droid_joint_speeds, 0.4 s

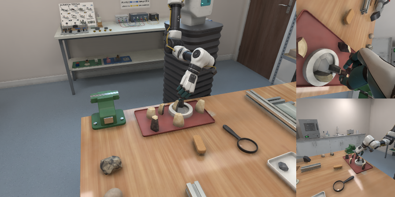R joints 13 16 83 -20 -89 23, 409 -452 104, -46 -27 -85, 76 -62 -21, 10, tips 15 29 124, 15 65 126, 7 43 74, -10 40 66, -21 39 59. Torso joints 430. Base. Camera 1084 -1055 660, -72 44 -54, 52 85 -2

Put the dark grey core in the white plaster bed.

[-0.22, 0.40, 0.14, 0.41, 0.58, -0.36, 0.90, 0.000, 0.000, 0.000, 0.000, 0.000, 0.000, 0.000, 0.000, 0.000, 0.000, 0.000, 0.000, 0.000, 0.000, 0.000, 0.000, 0.000, 0.000, 0.000]
